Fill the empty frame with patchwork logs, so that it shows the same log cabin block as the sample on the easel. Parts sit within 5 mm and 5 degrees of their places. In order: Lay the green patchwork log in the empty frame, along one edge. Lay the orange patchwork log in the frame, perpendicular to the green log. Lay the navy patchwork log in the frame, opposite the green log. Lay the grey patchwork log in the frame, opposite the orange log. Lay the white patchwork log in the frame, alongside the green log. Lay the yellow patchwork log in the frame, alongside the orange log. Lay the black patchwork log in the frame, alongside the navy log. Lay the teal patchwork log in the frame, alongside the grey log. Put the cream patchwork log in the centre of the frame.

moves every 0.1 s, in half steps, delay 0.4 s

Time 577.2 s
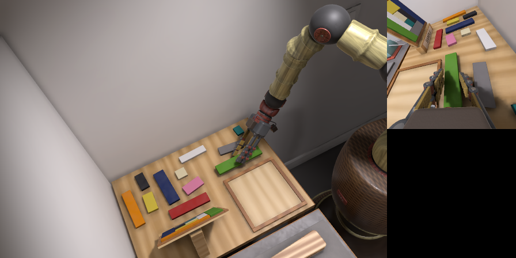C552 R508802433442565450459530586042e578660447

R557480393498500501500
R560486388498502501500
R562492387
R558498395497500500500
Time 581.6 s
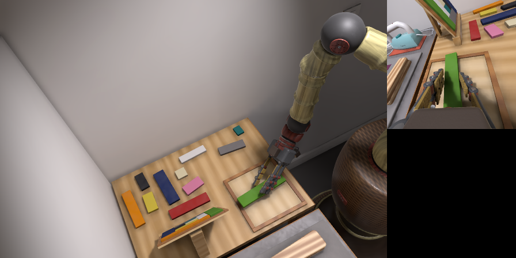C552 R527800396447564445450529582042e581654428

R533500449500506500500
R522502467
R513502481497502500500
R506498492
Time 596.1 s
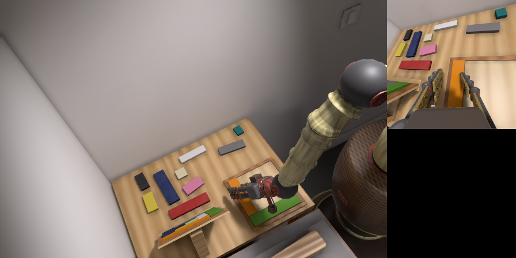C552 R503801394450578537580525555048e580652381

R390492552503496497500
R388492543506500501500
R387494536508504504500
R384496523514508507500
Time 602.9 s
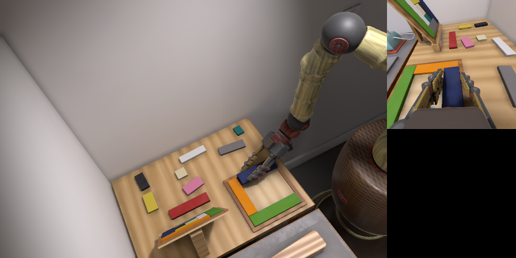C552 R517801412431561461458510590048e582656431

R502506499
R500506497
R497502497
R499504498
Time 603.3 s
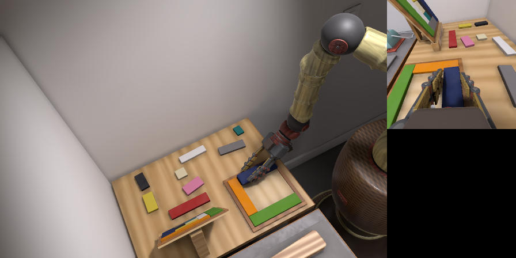C552 R517802412432562462458510590048e582656430

R500508500
R500508500
R501502502500500503510
R501500502500500503507
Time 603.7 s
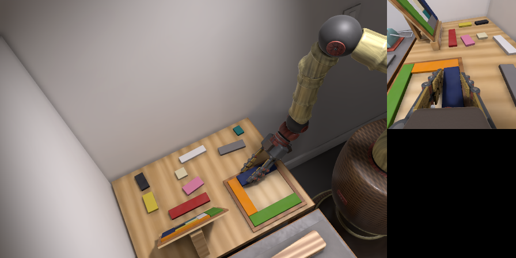C552 R516804411432562462458510590048e580658430

R502498499500500500500
hold
hold
hold
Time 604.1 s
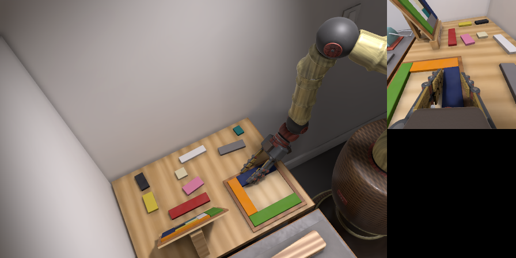C552 R516806412431561462458509590048e579660431

hold
hold
R502492499
R502486499
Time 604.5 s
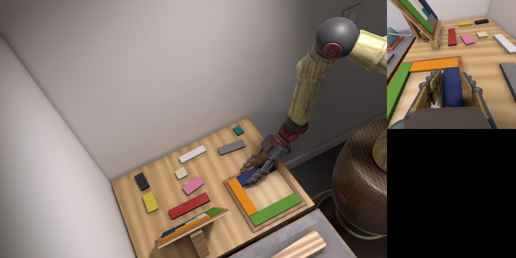C552 R516806412431562462458509590055e579660431

R503478500
R501474502
R494478518499502498500
R488488536496502498500
R482494557496504498500
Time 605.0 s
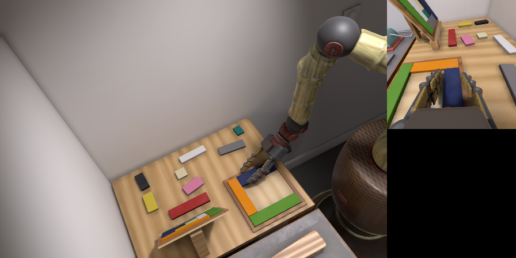C552 R516805412431562462458510590055e580659431

R476494572495506497500
R471494584496506495500
R469494591499508496500
R470496590499508496500
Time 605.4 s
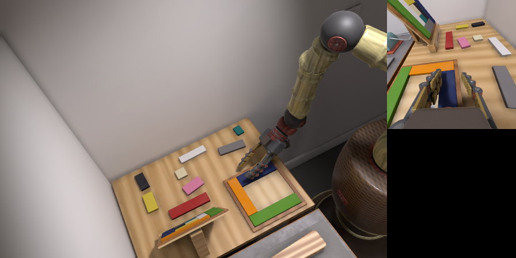C552 R514801417432562461459512591055e582656433

R472496583502506496500
R476496569503506497500
R482496551504506499500
R490498532
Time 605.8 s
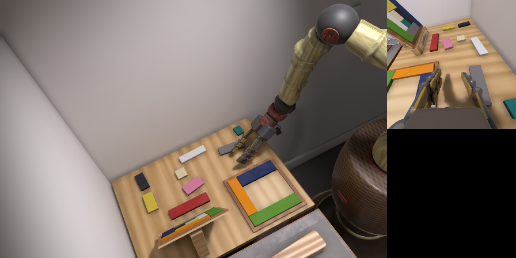C552 R507801436432563463464515592055e582657442

R495498519502504499500
R499498508502502499500
hold
hold
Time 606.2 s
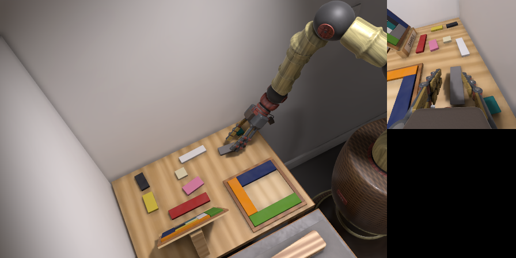C552 R502801450432565466468515594055e581659449

hold
hold
hold
hold
hold
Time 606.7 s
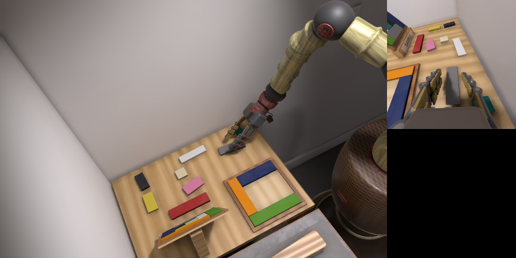C552 R501801452432565467469514594055e581659449

R502510496500502500500
R502522493
R502524496
R500518500500500500475
R503512500
R504506499
hold
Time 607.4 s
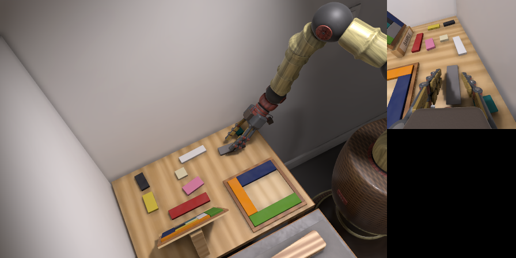C552 R502804451432566468470514594055e580661450

hold
R502496499
hold
hold
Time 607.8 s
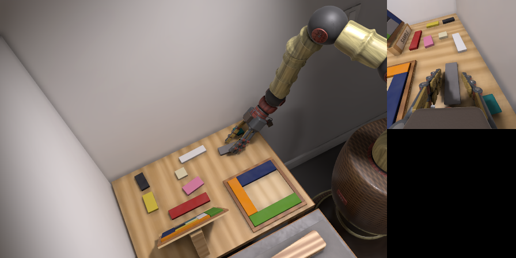C552 R501808451432566468470515594054e579664451

R502492499
R502486499
R502476499
R505472496500502500500
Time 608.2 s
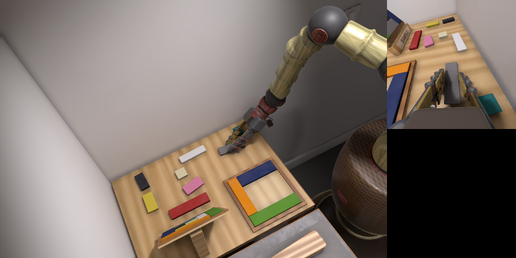C552 R501808451432566468470515594038e578664451

R511476488500508503500
R518482478501516504500
R528484464503528503500
R533482455504536502500
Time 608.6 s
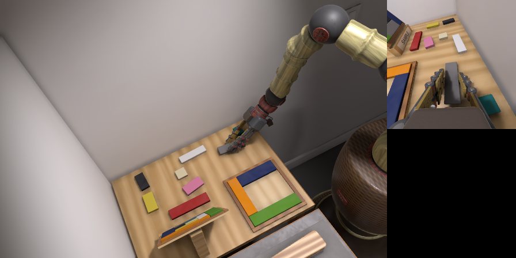C552 R501806451432566468470515594038e579662450

R540480448506540501500
R545480445504544499500
R548482445503546497500
R549486444502546496500
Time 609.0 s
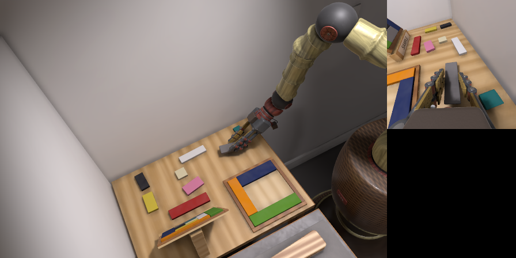C552 R505802447427565477482513597038e583657443

R551488442500546497500
R552490444500548497500
R554492443500548497500
R555496441500546500500
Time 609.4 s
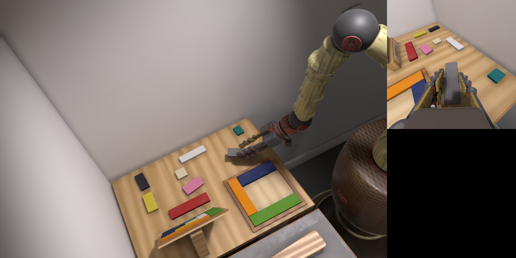C552 R514798435425566504514510599038e588651424

R557498440501546502500
R560504440500548500500
R558508442500548500500
R555512444501546502500
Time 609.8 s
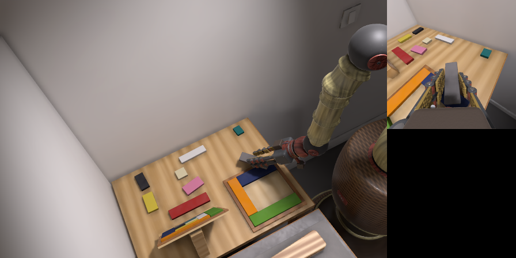C552 R526797423433567531548508588038e591647402

R547512451501540502500
R538510458500534500500
R525508471497524500500
R514506483497516500500
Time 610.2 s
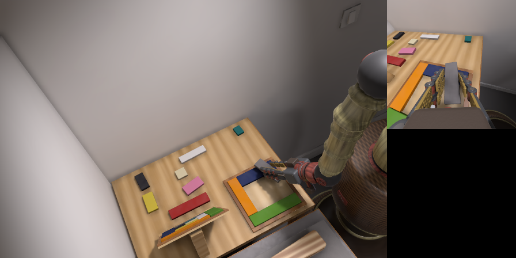C552 R539797411447566553575507566038e589648380

R508502494
hold
hold
R498498501
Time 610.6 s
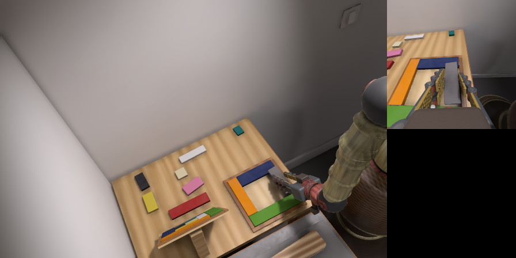C552 R547800401461565565589507546038e588651366

hold
R498498501
R497498505
hold
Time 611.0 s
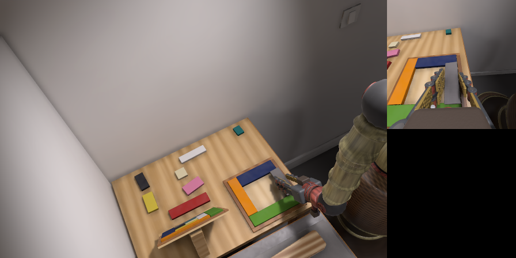C552 R548800400464566566590507543038e588651364

hold
hold
R499500506497502500500
R499502508495502497500
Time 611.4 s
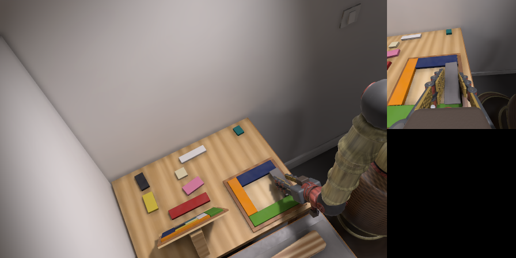C552 R548801401464566566590507543038e588652365

R499500508495500497500
R499500506496498498500
R501504502496500498500
R501506502
R500504503
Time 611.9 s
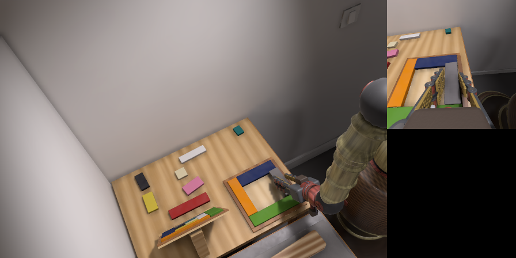C552 R547801401465568565591507542038e587651366

R501502504
R503506503503500503500
R503512503507500505500
R504512502
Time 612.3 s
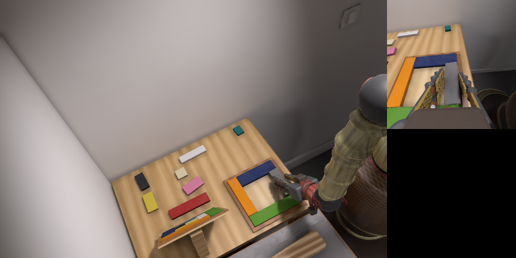C552 R547802402466570563591507542038e586651367

R503508503504500502510
R503502503501500502507
hold
hold
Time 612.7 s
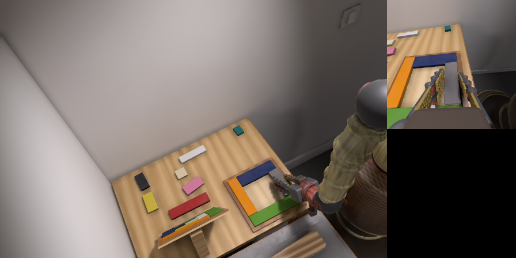C552 R547804402465567565591507542038e585654365

hold
hold
hold
hold
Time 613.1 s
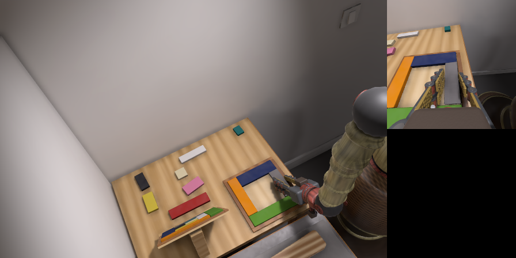C552 R548806402464566566591507542038e584656364

hold
hold
hold
R504496502
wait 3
R500494503
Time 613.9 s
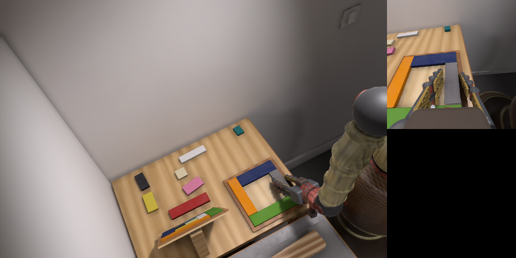C552 R548806402464566566591507542045e584656364

R500488503
R501478502
R500474503500500500505
R482478510493506504500
R461484519482514507500
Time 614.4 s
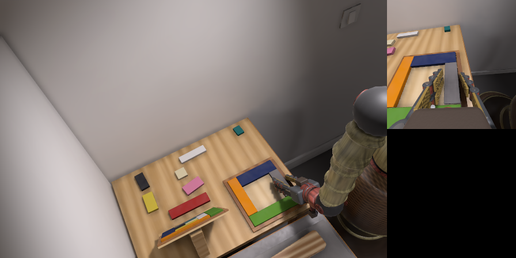C552 R548805402464566566591507542045e584656364

R439482530472522513500
R424480537464526517500
R412482544456530519500
R399482547447534521500
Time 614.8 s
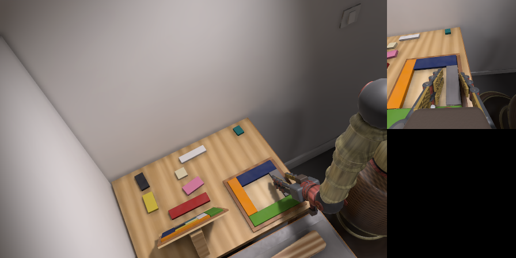C552 R546801402465567565591509540045e586652367

R393482552444532520500
R392484555444528520500
R395488555443524522500
R394492554441522523500
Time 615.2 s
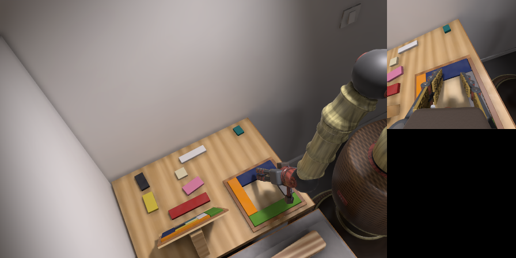C552 R530798410468579552595527517050e586645384

R394494557441520526500
R394500557441518526500
R395502555439518527500
R400506554438520525500
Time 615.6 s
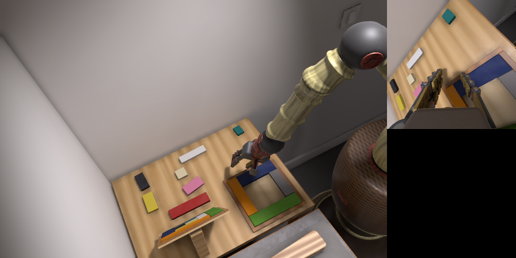C552 R506796421464591523590540481050e583642404

R407508551443520522500
R416510546447520518500
R430512535453518513500
R448512525464514509500
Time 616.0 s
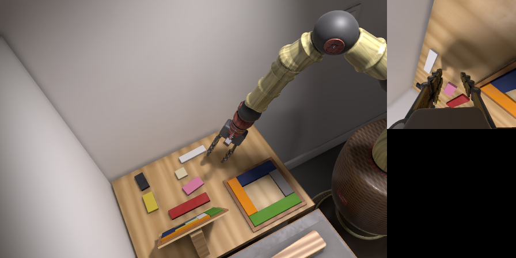C552 R483797433449585489577539449050e572649424

R467510514477508506500
R481506505487506503500
R493502501494504502500
R500500497
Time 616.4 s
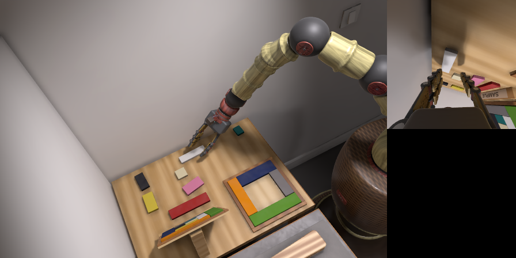C552 R464799444436569466564522426050e563665441

hold
hold
hold
hold
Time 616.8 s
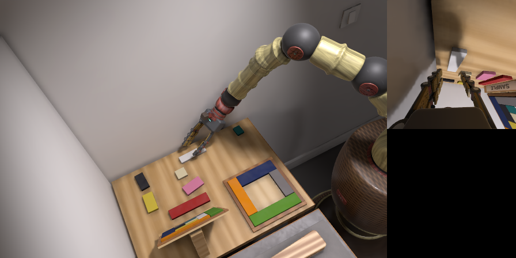C552 R458801447433563461559514421050e560672445

R502496496
R503496495
hold
hold
hold
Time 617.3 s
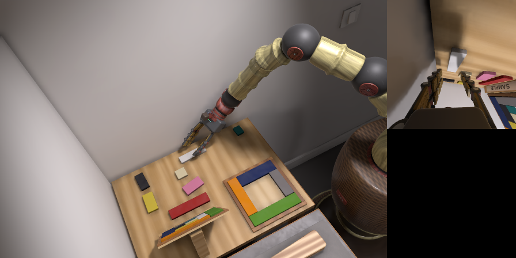C552 R458801447433563461559515421050e560672445

R502500493
R502506490498500501500
R504514492
R502518496
R503518497
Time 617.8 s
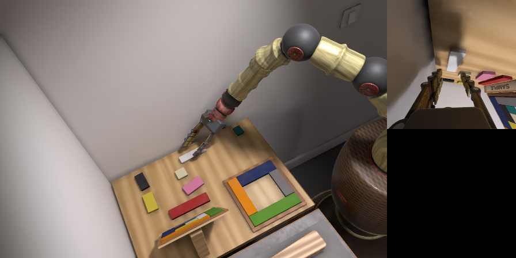C552 R458801446433563461559515421050e560672445

R503516497501502502476
R503510497
R502504499500500500500
hold
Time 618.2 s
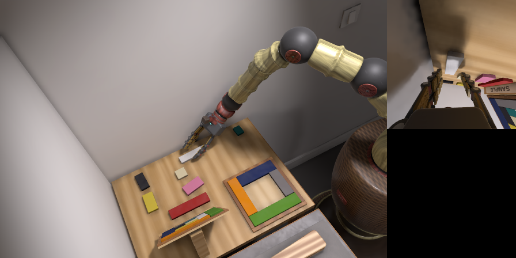C552 R458805445432562461559514421050e558674445

hold
hold
hold
hold
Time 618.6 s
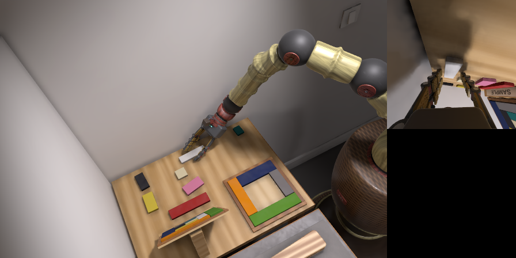C552 R458808445432562461559515420049e557676445

hold
hold
R503494500500500500490
hold
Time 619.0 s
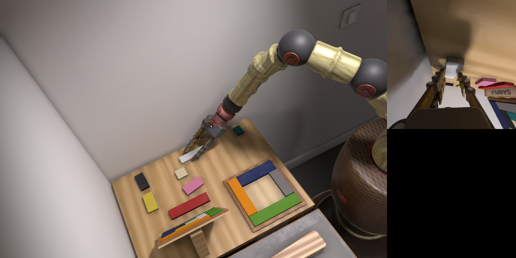C552 R458808445432562461559515420034e557677446

hold
hold
hold
hold
R502492499
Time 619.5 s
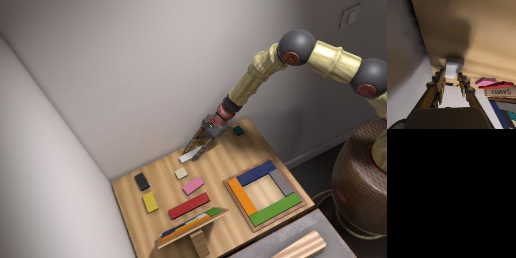C552 R458808445432562461559514420033e557676446

R502486499
R503476497
R507470496
R521474485
R538480471
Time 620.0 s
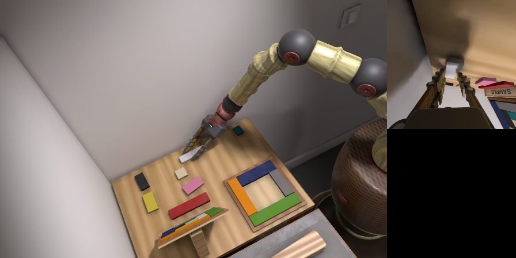C552 R458807445432562461559514420033e557676446

R558482454
R574480442
R589478432
R598478424
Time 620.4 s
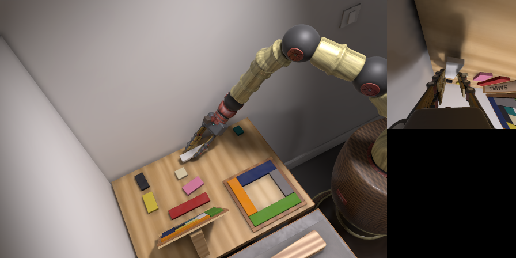C552 R461802443432562461559515420033e560672444

R604482419499500498500
R603486417499502498500e528462461
R604490419498502501500e525470461
R604496419498502501500e525476461
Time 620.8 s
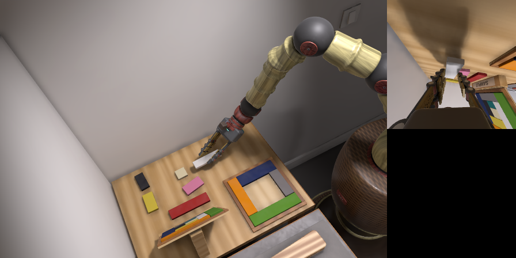C552 R478798430432562462558515420033e566662438

R606502418e518486459
R603504417499500498500e511492457
R594508422e502500459
R585512430
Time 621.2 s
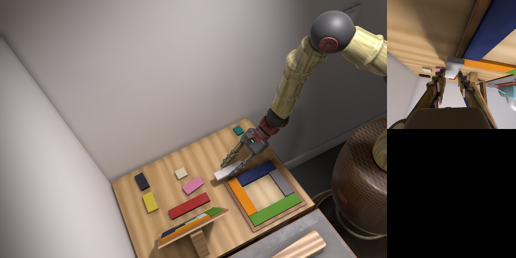C552 R500796413431562464556515419033e574653429

R571512444
R557510456
R538506471
R523504484
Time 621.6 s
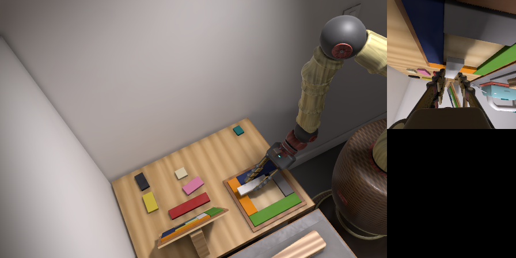C552 R522798396431562464556515418033e578650420

R511500494
R504498499
hold
hold
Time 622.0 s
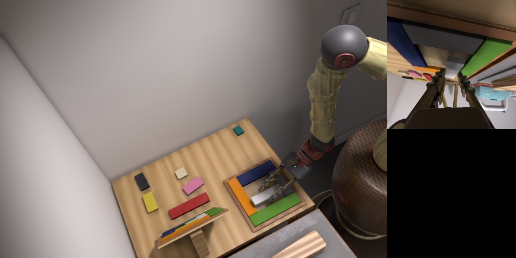C552 R532800388431562464556515418033e577652414

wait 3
R501498502
hold
R502498499
hold
hold
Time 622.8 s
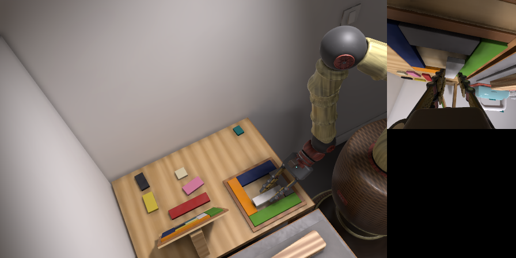C552 R533800387431562464556514419033e577653413

R499498506503500497500
R499500508503500495500
R499502506502500493500
R501502502503502495500
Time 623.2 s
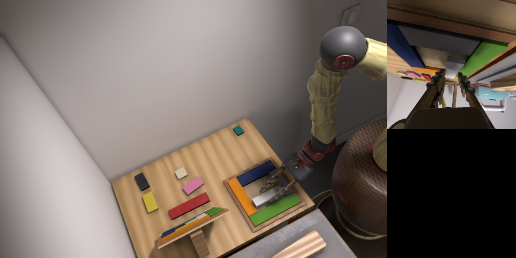C552 R533801387431562464556514419033e576653413

R500504500
R502506499502500499500
R500504497
R497502497
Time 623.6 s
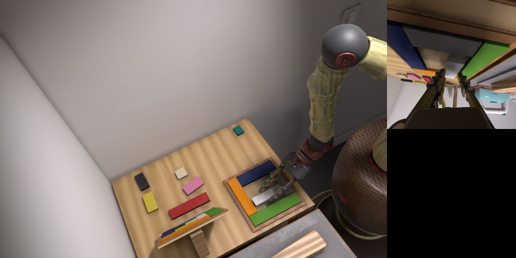C552 R532801388433566465557514419033e577652413

R499506498498500504500
R500512500496500508500
R500512500
R500508500498500504510
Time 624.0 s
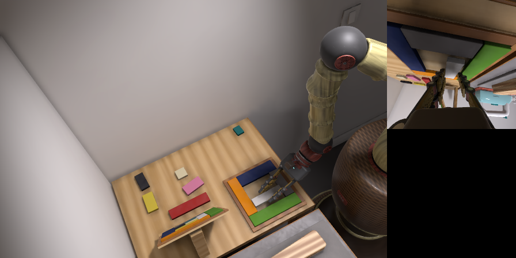C552 R532803388434567466556514419033e576652412

R500500500498500501507
R500500500
hold
hold
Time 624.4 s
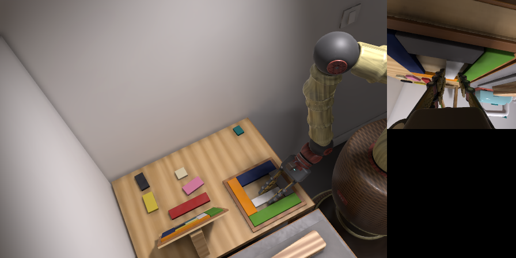C552 R532806388431564465556515418033e573657414

hold
R503496500
R503492503492500496500
R501490504484500493500
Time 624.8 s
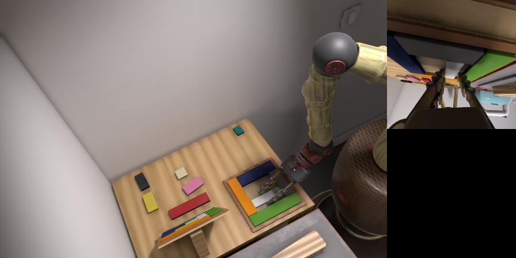C552 R532806388431563464556514418037e573658414

R499490506482500491500
R500492503485498494500
R505492491490500498500
R513496479
